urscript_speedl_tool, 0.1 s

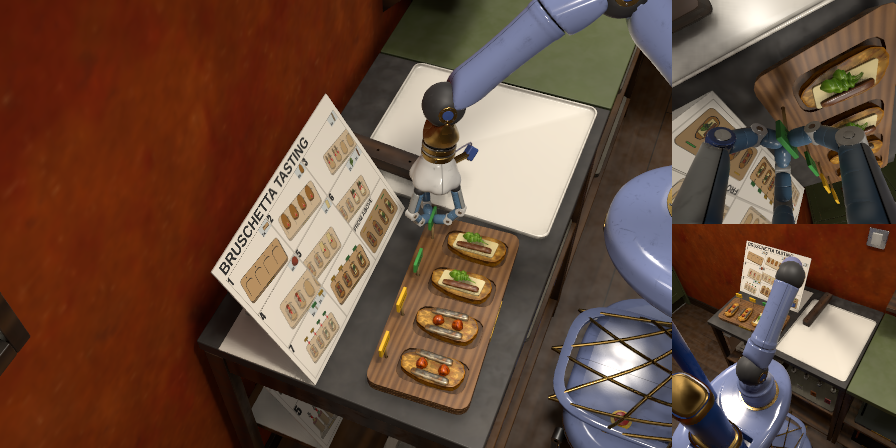R 86 1232 970, -9 97 -20, 19 -18 -96, 3, tips 0 -9 132, 11 6 133, -7 2 132. Base. Camera 1309, -6 78 62, 100 7 0

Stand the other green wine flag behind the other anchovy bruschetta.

speedl(in_tool([0.000, -0.002, 0.005, 0.00, 0.00, 0.00]), a=5)
rq_move(255)
set_thumb([0.000, 0.000, 0.000])
set_index([0.000, 0.000, 0.000])
set_middle([0.000, 0.000, 0.000])
set_base([0.000, 0.000, 0.00])
